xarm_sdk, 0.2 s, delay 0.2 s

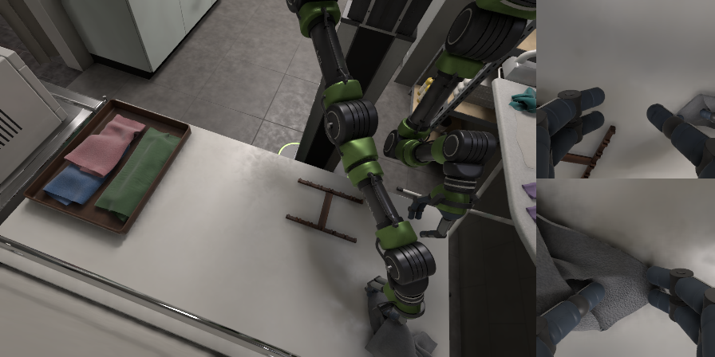R 691 231 869, -1 -1 -100, -68 -73 1, 37, tips 0 -27 145, 12 27 147, -12 27 147. L 484 265 987, 19 -2 -98, 91 37 17, 37, tips 0 28 145, 12 -26 146, -12 -26 146. Base. Camera 861 -110 1628, -48 -8 -87, -32 94 9
right.set_servo_cartesian([690.7, 231.4, 869.4, 179.3, 0.2, -43.0])
right.set_gripper_position(247)
right.move_thumb(0.0, -27.1, 145.4)
right.move_index(11.5, 26.5, 146.6)
right.move_middle(-11.5, 26.8, 146.8)
left.set_servo_cartesian([484.2, 264.7, 986.6, 170.0, 5.0, 110.9])
left.set_gripper_position(247)
left.move_thumb(0.0, 27.5, 145.4)
left.move_index(11.5, -26.4, 146.4)
left.move_middle(-11.5, -26.0, 146.3)
base.move(0.0, 0.0, 0.0)

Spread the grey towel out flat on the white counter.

right.set_servo_cartesian([690.9, 230.8, 867.3, 179.3, 0.1, -42.9])
right.set_gripper_position(174)
right.move_thumb(0.0, -20.9, 145.4)
right.move_index(11.5, 20.4, 146.5)
right.move_middle(-11.5, 20.3, 146.8)
left.set_servo_cartesian([484.6, 264.7, 986.3, 170.0, 5.0, 110.9])
left.move_index(11.5, -26.5, 146.3)
left.move_middle(-11.5, -26.3, 146.2)
base.move(0.0, 0.1, 0.0)
